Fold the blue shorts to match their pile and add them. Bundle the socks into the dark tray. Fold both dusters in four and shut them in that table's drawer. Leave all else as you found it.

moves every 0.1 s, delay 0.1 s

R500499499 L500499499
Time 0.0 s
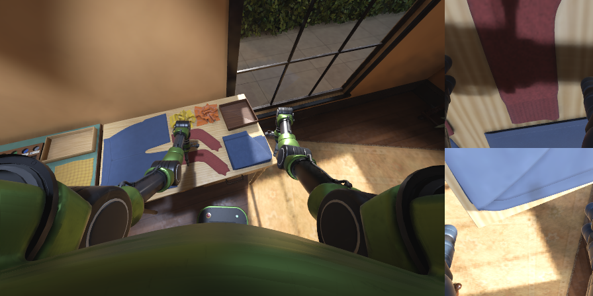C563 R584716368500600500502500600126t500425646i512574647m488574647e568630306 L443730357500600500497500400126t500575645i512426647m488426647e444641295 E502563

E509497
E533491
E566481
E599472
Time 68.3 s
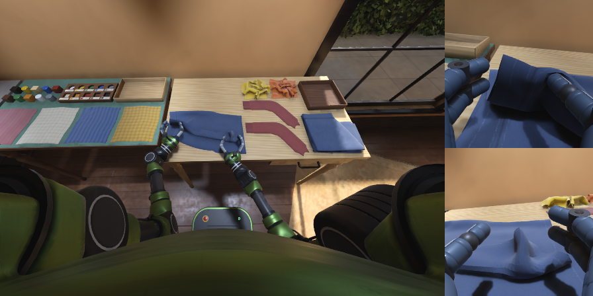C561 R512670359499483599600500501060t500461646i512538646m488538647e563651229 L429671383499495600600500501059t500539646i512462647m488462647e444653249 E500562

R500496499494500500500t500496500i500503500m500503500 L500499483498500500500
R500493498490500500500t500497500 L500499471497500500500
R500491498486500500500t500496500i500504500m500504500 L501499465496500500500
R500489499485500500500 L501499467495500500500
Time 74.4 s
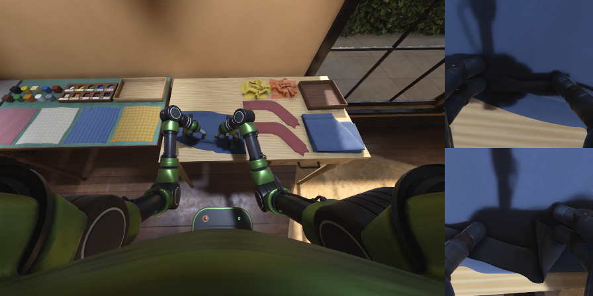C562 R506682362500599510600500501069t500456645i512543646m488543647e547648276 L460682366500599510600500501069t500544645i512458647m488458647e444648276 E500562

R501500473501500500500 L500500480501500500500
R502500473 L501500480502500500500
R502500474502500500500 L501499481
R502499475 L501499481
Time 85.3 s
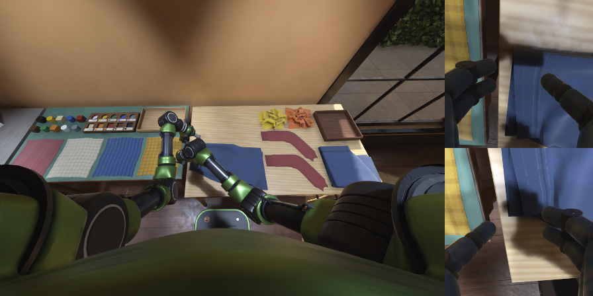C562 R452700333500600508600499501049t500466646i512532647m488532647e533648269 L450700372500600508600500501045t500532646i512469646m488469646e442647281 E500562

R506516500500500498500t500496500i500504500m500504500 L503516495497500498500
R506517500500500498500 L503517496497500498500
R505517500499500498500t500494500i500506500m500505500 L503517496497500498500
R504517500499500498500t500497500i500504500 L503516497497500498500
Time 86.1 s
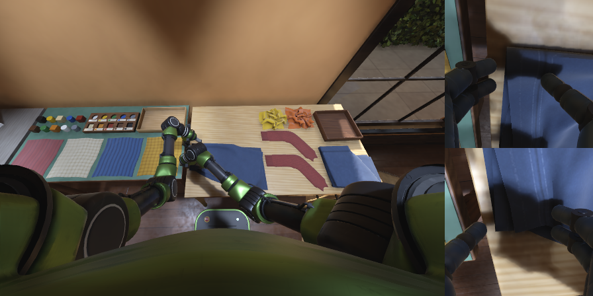C562 R455711333506600507600494501068t500457646i512542647m488542647e532647270 L452711369505600500600495501045t500532646i512469646m488469646e441646283 E500562

R501514499 L501514499
R501511499 L501511499
hold
hold
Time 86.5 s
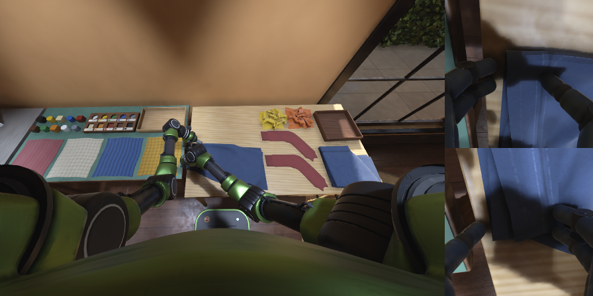C562 R455716333506600507600493501069t500456646i512542647m488542647e531647270 L452716370505600500600495501045t500531645i512469646m488469646e441645285 E500562

hold
R501500499
hold
Rt500501500
R500500499t500503500i500498500m500498500
R499500499t500512498i500491499m500491499
R498500499t500522496i500484498m500484498
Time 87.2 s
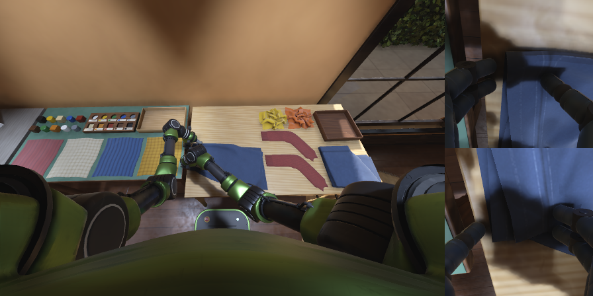C561 R455717333506600507600493501069t500456646i512542647m488542647e531647271 L452716370505600500600495501045t500531645i512469646m488469646e441645285 E500562

R498500499t500533491i500475495m500474495
R499499499500500499500t500531492i500480496m500479496 Lt500501500
R500500499t500497502i500507502m500506502
R497499499t500482506i500513504m500513504
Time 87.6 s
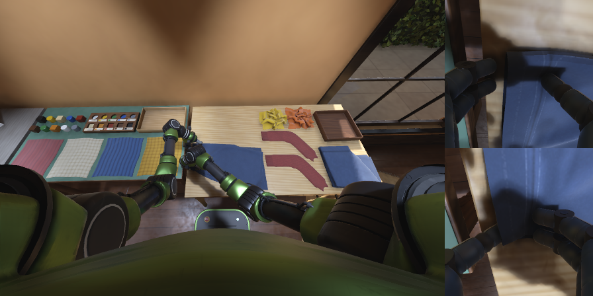C562 R454717333507600507600493501019t500485639i512520643m488520643e530646271 L452716370506600500600494501045t500532645i512469646m488469646e441645285 E500562

R497499499500500499500t500478507i500516504m500517504 Lt500501501
R497500499t500495502i500506502m500508502
R497501499
R498501499500500499500i500497499m500500501
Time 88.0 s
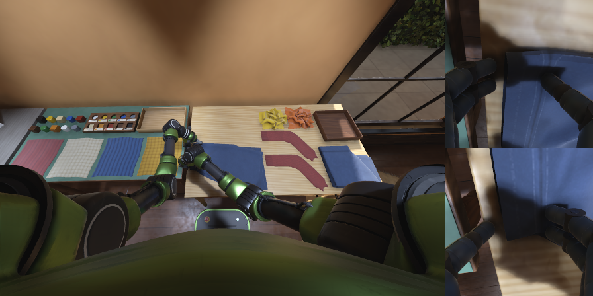C561 R453716333508599507600492501052t500467646i512535648m488536648e529646272 L452716370505600500600495501045t500531646i512469646m488469646e441645285 E500562

Rt500500499i500496499m500498500
Ri500495499m500497500
Rm500497499
Rt500499500m500496499
hold
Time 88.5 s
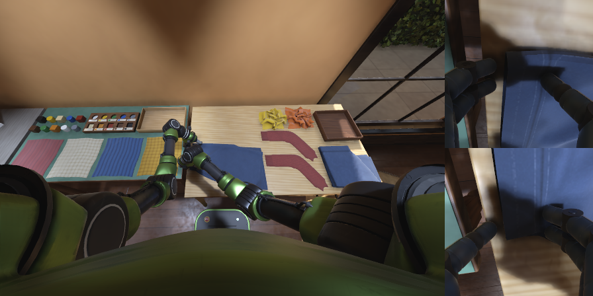C561 R452716333509599507600491501047t500468645i512531647m488533647e528645272 L452716370506600500600494501045t500531646i512469646m488469646e441645285 E500562

Ri500498499m500497499
Rt500502501i500497500m500495500 Lt500499500i500502500m500502500
R502500499t500505499i500495499m500495499 L502501499500500501500t500495499i500503500m500503500
R503500499500500501500t500514497i500489498m500489498 L503501499t500497500i500502500m500502500
R504501500t500524492i500481495m500482495 L503501499t500494499i500504500m500504500
R504500500t500531486i500474491m500474491 L503500499t500485496i500511498m500511498
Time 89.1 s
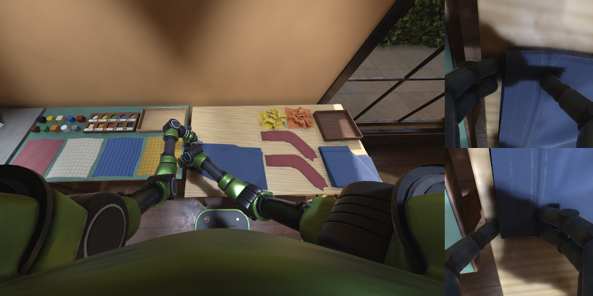C561 R452717333509599507600491501037t500473644i512527646m488528646e528646272 L452716370505600500600495501041t500529645i512471646m488471646e441645285 E500562

R503500500t500524489i500478492m500478492 L503501498t500499500i500501500m500501500
R503500499t500511497i500488497m500488497 L503501498t500489497i500509498m500509498
R503500499t500501503i500495501m500496501 L504500499t500480492i500517495m500517495
R504500499501500499500t500498504i500498501m500499502 L504500499t500472486i500524491m500524491
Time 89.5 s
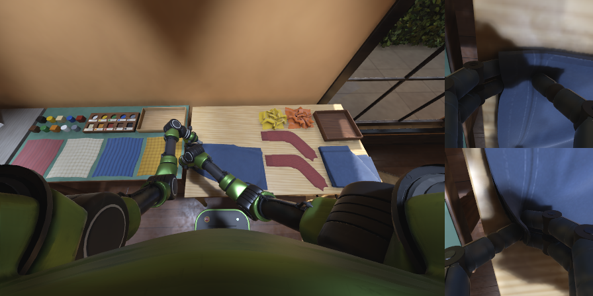C562 R453717333508599507600492501000t500495637i512510642m488510641e529646272 L453717370505600500600495501028t500522644i512477646m488476646e441645285 E500562

R505501499t500496504i500500501m500501502 L504500499t500475488i500521492m500522492
R505501499t500492504i500504502m500505502 Lt500487495i500512496m500514495
R505500499t500490504i500507503m500507503 L504499499t500493499i500508498m500508498
R504500499t500494503i500505502m500505502 L504499499t500494499i500508498m500508498
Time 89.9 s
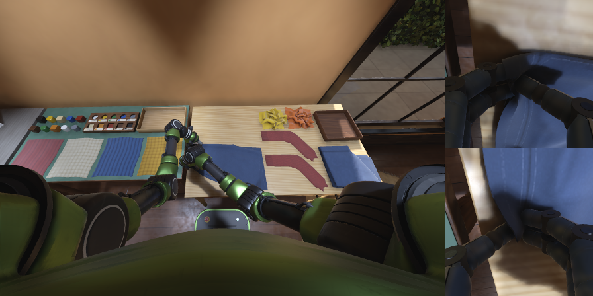C562 R454717333509599507600491501004t500490642i512511644m488511644e530646271 L454717370505600500600495501000t500504637i512491642m488491642e442645285 E500562

R504500499t500496502i500504502m500504502 L504499499t500494499i500508498
R504500499t500505499i500498500m500498500 L504500499t500492498i500510497m500510497
R504500499t500516493i500490496m500490496 L504500499t500491496i500511496m500511496
R504500499t500526486i500481492m500481492 L504500499500500499500t500488494i500514494m500514494
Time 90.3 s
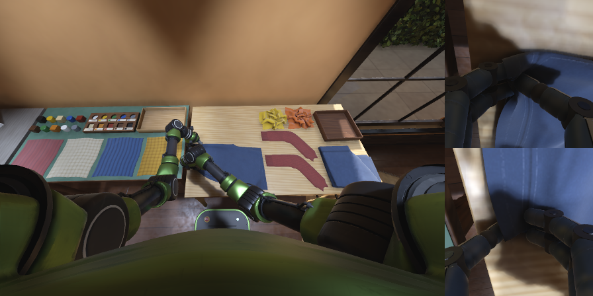C561 R455717333509599507600491501013t500484645i512513645m488514645e531647271 L455717370505600500600495501000t500504639i512491644m488491644e442645284 E500562

R504500499t500526484i500479490m500479490 L504500500t500483490i500519491m500519491
R504500499t500521487 L504500500t500482490
R504501499 L504499500t500482489i500519491m500519491
R504501499 L504499499i500519491
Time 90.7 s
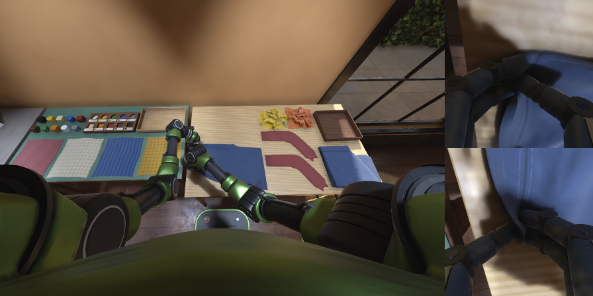C561 R456716333509599508600491501000t500493641i512508643m488508643e531647270 L456717370506600500600494501000t500503640i512491644m488492644e442645285 E500562

R504501499m500483492 L504499499t500481489
R504501499 L504500499
Li500520490m500519490
hold
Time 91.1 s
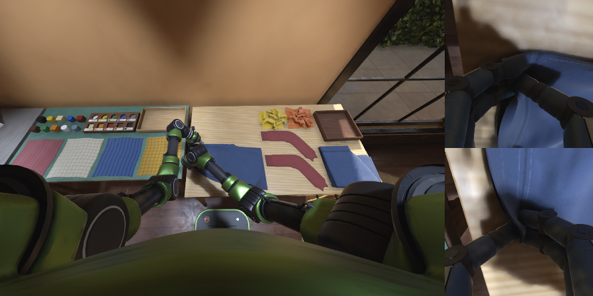C561 R457716333509599508600491501000t500493641i512507643m488508643e532647270 L457717370506600500600494501000t500503640i512491644m488492644e443645285 E500562

hold
R503495499500500501500 L502494499500500501500
R503488499500500503500 L502487499501500502500
R505479499500500505500 L504478499502500503500
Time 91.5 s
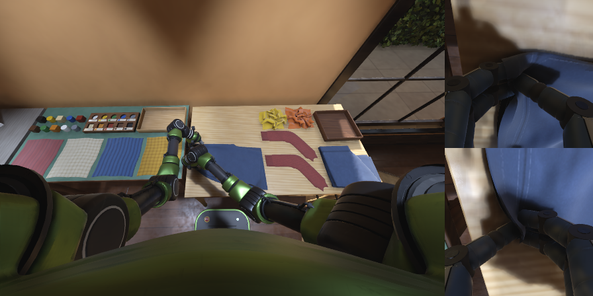C562 R458716333508599508600492501000t500493641i512507643m488508643e532647270 L458716370505600500600495501000t500503640i512491644m488492644e443645284 E500562

R506472499501500506500i500483492 L506471499503500504500
R507467499502500506500t500521488 L508467499504500504500
R509467498503500505500m500483492 L510466498504500503500
R511467499504500503500 L512466498504500502500
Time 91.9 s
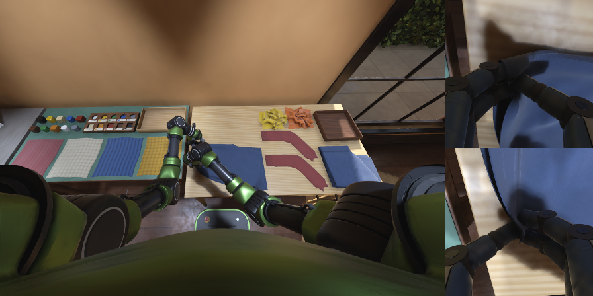C562 R459706333501600509600498501000t500493641i512507643m488508643e536649267 L459707369501600504600499501000t500503640i512491644m488492644e444647281 E500562

R514468499504500501500t500521487i500482491m500482492 L514467499505500501500
R516468499504500500500 L516469499505500500500
R518469499504500500500t500522487 L518470499505500500500
R519470499504500500500m500482491 L519471499505500500500
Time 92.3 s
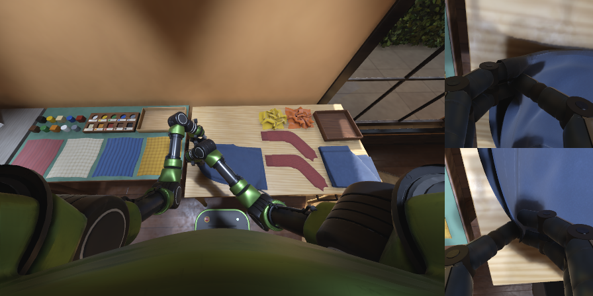C562 R464695333500599514600500501000t500493641i512507644m488507644e540650263 L464696370500600510600500501000t500503640i512491644m488492644e445648278 E500562

R521472499504500500500 L521472499504500501500
R522474499503500501500 L522473499503500502500
R523476499502500503500 L524475499502500503500
R525477499501500504500 L525476499502500503500
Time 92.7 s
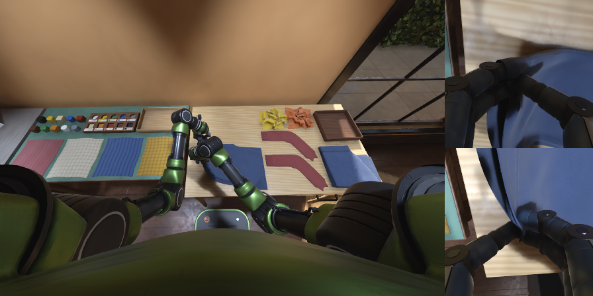C561 R471686333499598518600501501000t500494641i512507644m488507644e544651260 L471686370498599514600502501000t500503640i512491644m488492644e447648277 E500562

R527477499501500504500 L527477499502500503500
R528478499502500503500 L528478499502500503500
R529480499502500503500 L529479499502500504500
R526484499501500503500 L525483499
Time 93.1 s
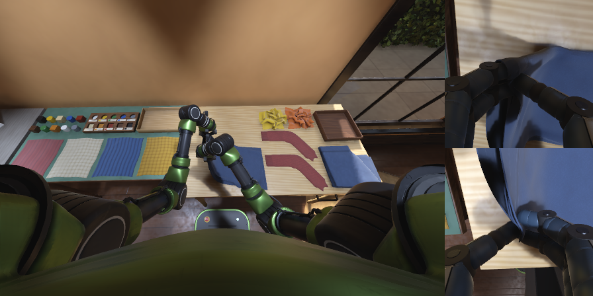C562 R480678333494598520600506501000t500493641i512507644m488507644e548652257 L480679370494598516600506501000t500503640i512491644m488492644e450647279 E500562

R520488499501500502500 L521487499501500502500
R512493499
L506496500
R501499500500500500500
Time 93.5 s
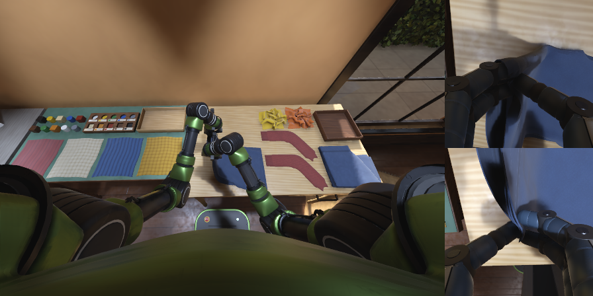C561 R486675334491597521600509501000t500493641i512507644m488507644e551653254 L486675370492598517600508501000t500503640i512491644m488492644e453646281 E500562

R500499500
hold
hold
L500499499500500501500 B500497500
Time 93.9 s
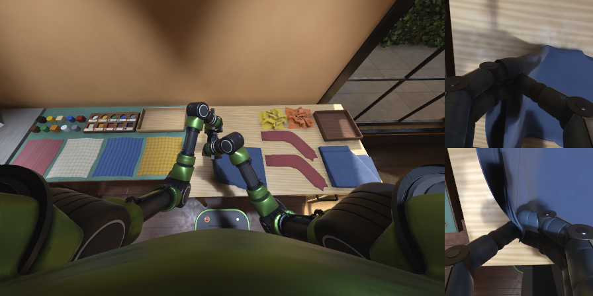C562 R486674334491598520600509501000t500493641i512507644m488507644e551653254 L487675370492598517600508501000t500503640i512491644m488492644e453646281 E500562

B500487500
B500474501
B500462501
B501451501
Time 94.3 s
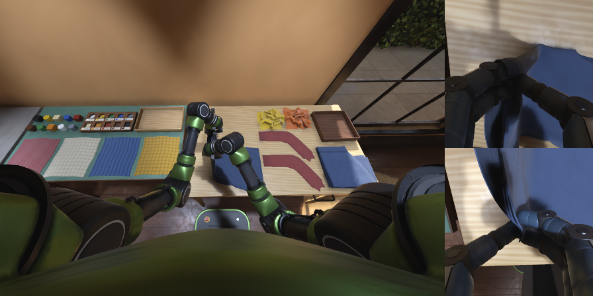C562 R488674334492598520600508501000t500493641i512507644m488507644e552653254 L488675370492598517600508501000t500503640i512491644m488492644e454646281 E500562

B501444501
B501440502
B500440502
B500444502
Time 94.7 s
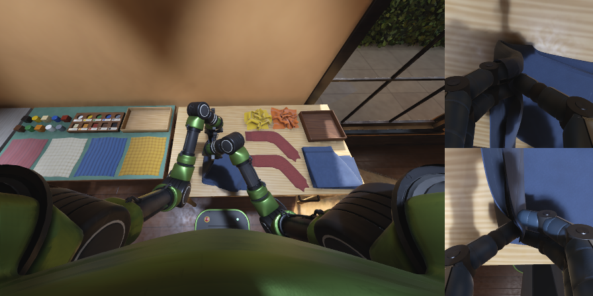C562 R486674334491597520600509501000t500493641i512507644m488507644e547653254 L486675370491598517600509501000t500503640i512491644m488492644e450646281 E500562

L498499498 B500451501
B501460501
B500471501
B500484500
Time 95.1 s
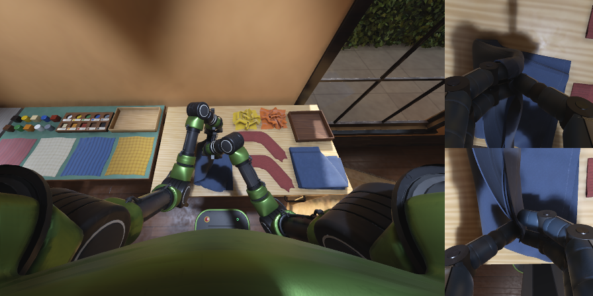C561 R485674334491597520600509501000t500493641i512507644m488507644e548653254 L486674370491598517600509501000t500503640i512491644m488492644e450646281 E500562

hold
hold
hold
hold
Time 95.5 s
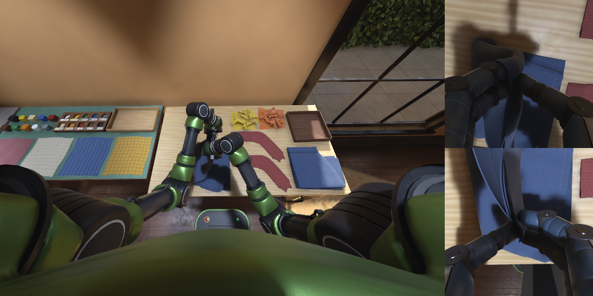C562 R486674334491597520600509501000t500493641i512507644m488507644e551653254 L486675370491598517600509502000t500503640i512491644m488492644e454646281 E500562

hold
hold
hold
hold
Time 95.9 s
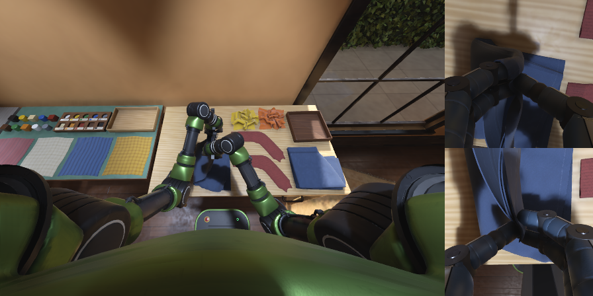C562 R486674334491597520600509501000t500493641i512507644m488507644e551653254 L486675370491598517600509501000t500503640i512491644m488492644e453646281 E500562

hold
hold
hold
R506502499500500502500 L506502499500500502500
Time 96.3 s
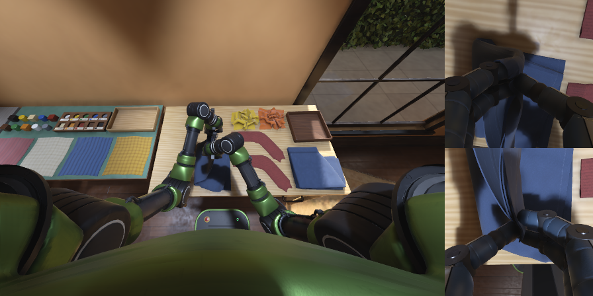C562 R486674334491598520600509501000t500493641i512507644m488507644e551653254 L487675370491598517600509501000t500503640i512491644m488492644e454646281 E500562

R512506499499500504500 L512506499499500504500
R519512499499500506500 L520512499498500506500
R524517498498500508500 L525517499498500508500
R527520498498500509500 L528519499497500509500
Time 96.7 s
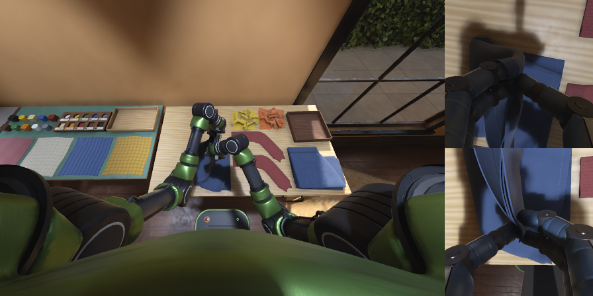C562 R490677334487597519599513501000t500493641i512507644m488507644e553653251 L491677370486598515599514501000t500503640i512491644m488492644e455646282 E500562

R528522498498500510500 L528520499498500509500
R527523499498500510500 L527522499497500509500
R525524499498500510500 L526523499498500509500
R523525499498500509500 L524524499497500510500
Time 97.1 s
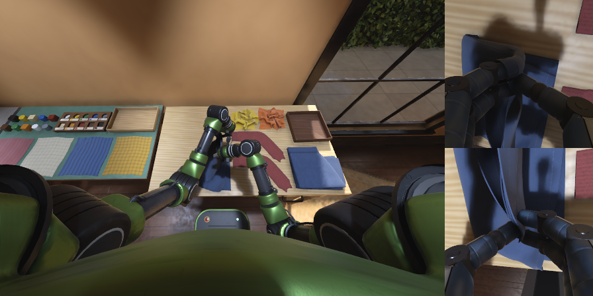C561 R499685334475595517597525501000t500493641i512507644m488507644e556653244 L500685370475596512597525501000t500503640i512491644m488492644e461643285 E500562

R522526499498500509500 L523525499498500509500
R522527499498500509500i500482491 L521526499498500509500
R521528499498499509500 L521527499498499509500
R519529500498499509500 L520528500498499509500
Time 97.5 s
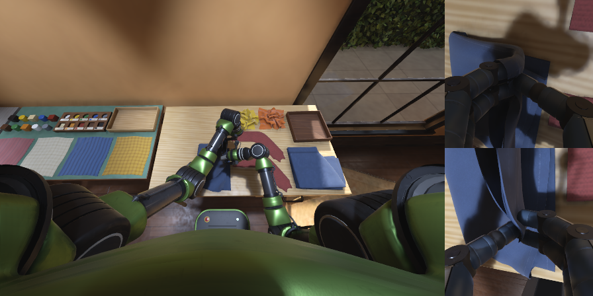C562 R507694334464592514593536500000t500493641i512507644m488507644e556653240 L507694370464593509593536500000t500503640i512491644m488492644e467640289 E500562

R518529500498499508500 L518529499498499508500
R514525500498499507500m500482491 L514525499498499507500
R511519499498500505500 L510519499499499505500
R506511499499500503500 L506511499
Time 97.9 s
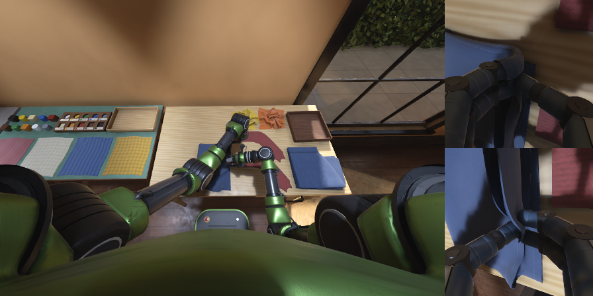C562 R512704334455589511589545500000t500493642i512507644m488507643e555653241 L513704370455589505589545500000t500503640i512491644m488492644e475634294 E500562

R502505498 L502504498500500501500
L500501498
hold
Ri500482491
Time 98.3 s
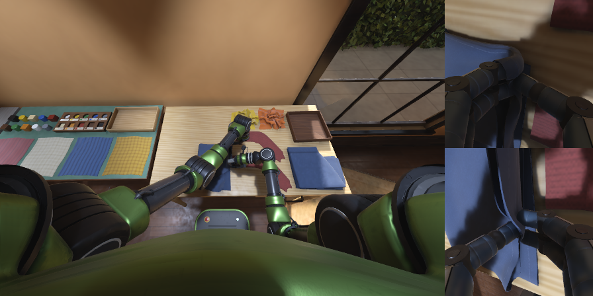C562 R514706334453588511588547500000t500493642i512507644m488507643e555653242 L514706370453588505588547500000t500503640i512491644m488492644e477632296 E500562

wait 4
L499499499
hold
hold
R501501499500500501500 L500500499
R503503500500500502500 L502502499500500501500
R504505500500500503500 L504504499500500502500
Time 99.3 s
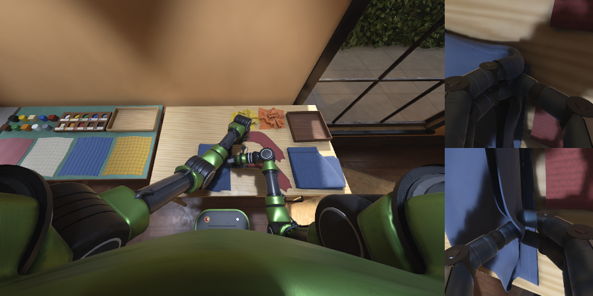C562 R514706334453588511588547500000t500493642i512507644m488507643e555653242 L514706370453588505588547500000t500503640i512491644m488492644e477632296 E500562

R506506499500500503500 L506506499500500504500
R507507499500500503500 L507507500500500504500
R507507499500500504500 L507507499500500504500
R506507499 L506506499
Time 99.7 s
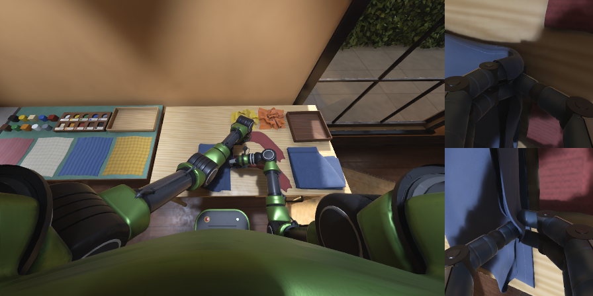C562 R516708334450586510587550500000t500493642i512507644m488507643e554653243 L516708370450586505586550500000t500503640i512491644m488492644e480629299 E500562

R504505499500500502500 L504504499500500502500
R502503499t500523486 Lm500520490
hold
hold
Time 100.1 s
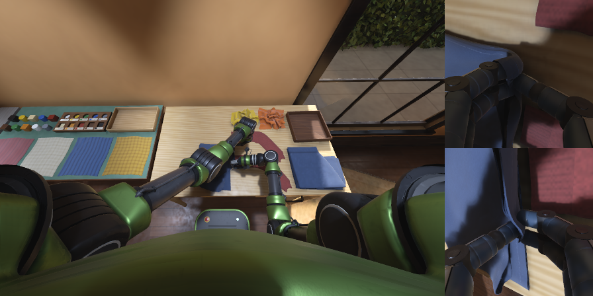C562 R517710334448584510585553500000t500493642i512507644m488507643e554653244 L517710370447585505585553500000t500503640i512491644m488492644e484625301 E500562

Lt500481488
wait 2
Lt500482489i500520490m500519490
Lt500483490i500519491m500518491
R500499499t500520488i500484492m500484493 L500499499t500485492i500517492m500516492
Rt500510496i500492497m500492498 Lt500495499i500509497m500508497
R501498499t500494502i500506501m500505502 L501498499t500510504i500496501m500495501
Rt500489504i500510503m500510503 Lt500514505i500492502m500491502
Rt500488503i500511502m500511502 Lt500516505i500491501m500490501
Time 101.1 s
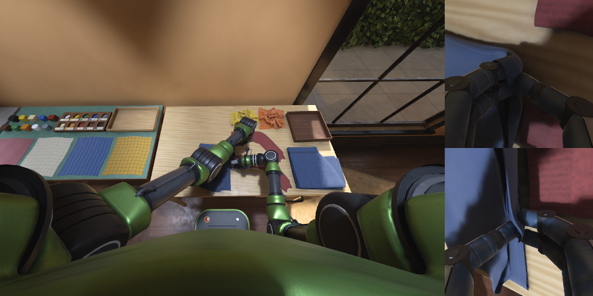C562 R518710334448585510585553500000t500492642i512508645m488507644e554653244 L518710370447585505585553500000t500504641i512491645m488491645e484625301 E500562

Rt500491503i500508502 L500499498i500494501m500493501
Rt500497501i500503501m500503501 Lt500504501m500497500
Lt500499500
Rt500498500i500502500m500503500 Lt500502500i500497500m500497500
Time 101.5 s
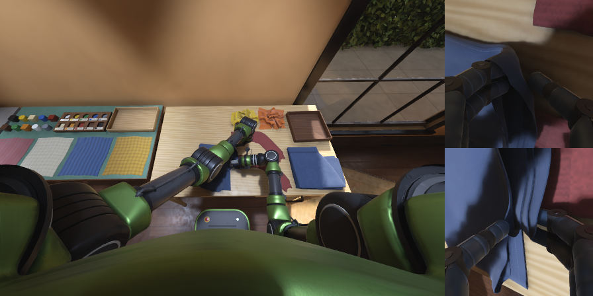C562 R518710334448585510585553500020t500481646i512518647m488518647e554653244 L518710370447585505585553500019t500519646i512483646m488483646e484624301 E500562

R500499499 L499499499
Li500497500
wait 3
Rt500496500i500504500m500503500 Lt500504500i500496500m500497500
R500499499 L500498499
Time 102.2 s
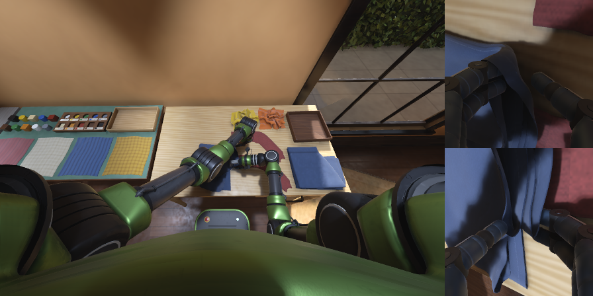C562 R518710334448585510585553500024t500479646i512520647m488520647e554653244 L518710370447585505585553500024t500521646i512480647m488480647e484624301 E500562

Rm500503500 Lm500497500
hold
hold
hold
Rt500498500i500502500m500502500 Lt500502500i500498500m500498500
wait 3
